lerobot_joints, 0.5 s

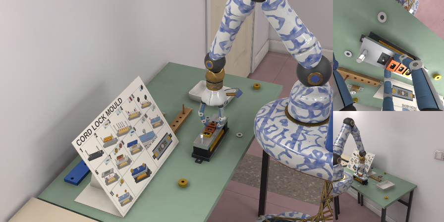R joints -19 27 -10 133 22 21 -102, 384 68 86, -1 5 -100, -1 100 5, 95, tips 0 -118 121, 22 10 150, -22 10 150. Torso joints 584. Base. Camera -223 1465 1209, 41 -71 -57, -88 -47 -5
{"j1.pos": -18.9, "j2.pos": 27.3, "j3.pos": -10.5, "j4.pos": 133.0, "j5.pos": 22.0, "j6.pos": 21.4, "j7.pos": -101.8, "grip.pos": 67, "thumb_x.pos": 0.0, "thumb_y.pos": -118.3, "thumb_z.pos": 121.0, "index_x.pos": 22.0, "index_y.pos": 10.1, "index_z.pos": 150.3, "middle_x.pos": -21.8, "middle_y.pos": 9.8, "middle_z.pos": 150.1, "t1.pos": 584.1, "forward.pos": 0.0, "left.pos": 0.0, "turn_left.pos": 0.0}

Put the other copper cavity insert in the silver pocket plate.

{"j1.pos": -18.9, "j2.pos": 27.6, "j3.pos": -10.3, "j4.pos": 132.9, "j5.pos": 22.1, "j6.pos": 21.1, "j7.pos": -101.8, "grip.pos": 80, "thumb_x.pos": 0.0, "thumb_y.pos": -119.0, "thumb_z.pos": 121.4, "index_x.pos": 35.6, "index_y.pos": 18.1, "index_z.pos": 150.2, "middle_x.pos": -35.4, "middle_y.pos": 17.8, "middle_z.pos": 149.8, "t1.pos": 583.8, "forward.pos": 0.0, "left.pos": 0.0, "turn_left.pos": 0.0}
